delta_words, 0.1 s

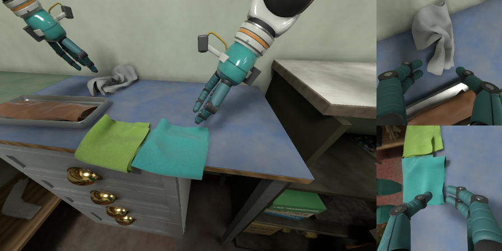R 30 175 254, -49 87 -7, 14 16 98, 26, tips 0 -22 145, 12 21 146, -12 21 147. L -339 132 464, 21 92 34, 84 0 -54, 65, tips 0 42 145, 12 -41 147, -12 -41 147. Base. Head 9 40. Camera 1054, 0 64 77, 100 0 0

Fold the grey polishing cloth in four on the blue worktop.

R right 0 close 1t500500500i500500500m500500500 L left 6 down 20 away 7 tipnear 1 cw 6 tipleft 1 open 1t500499500i500500500m500500500 B500500500
